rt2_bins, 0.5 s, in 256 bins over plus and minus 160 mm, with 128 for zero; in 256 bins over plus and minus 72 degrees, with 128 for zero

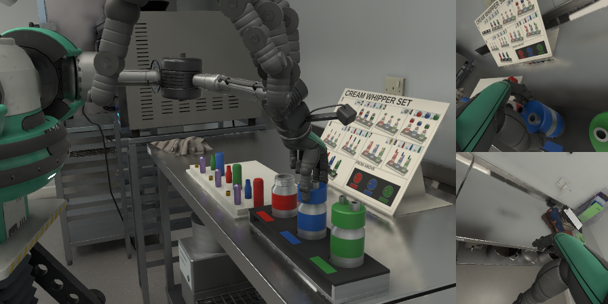R 339 -404 397, -1 0 -100, 98 -19 -1, 96, tips 15 -12 123, 21 106 124, 4 106 125, -13 107 122, -28 104 102. L 555 118 135, 0 0 -100, -55 -84 0, 53, tips 15 -12 124, 24 -80 126, 6 -80 125, -10 -40 66, -21 -39 59. Base. Camera 351 -692 426, 5 97 -25, 100 -6 -3

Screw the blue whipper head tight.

0 128 128 128 128 128 128 0 128 128 128 128 128 128 128 128 128 128 128 128 128 128 128 128 129 125 128 128 27 160 129 110 124 126 138 126 128 138 126 128 128 124 129 128 125 128 128 128
